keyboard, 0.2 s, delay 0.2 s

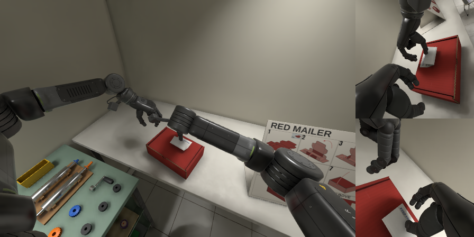R 15 452 417, 1 100 6, 18 -6 98, 31, tips 15 24 124, 24 70 125, 6 70 125, -10 41 66, -21 39 60. L -131 415 452, 2 100 3, -100 2 -7, 37, tips 15 -22 124, 24 -74 125, 6 -74 125, -10 -40 65, -22 -39 59. Base. Head 16 38. Camera 1388, -1 65 76, 100 1 0

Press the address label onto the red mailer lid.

R> a2 r3 s1 x1 L> d10 f8 w4 k1 e2 l1 x8 thumb 0 3 1 index 0 -2 0 middle 0 -1 1 ring 0 1 1 little 0 1 2
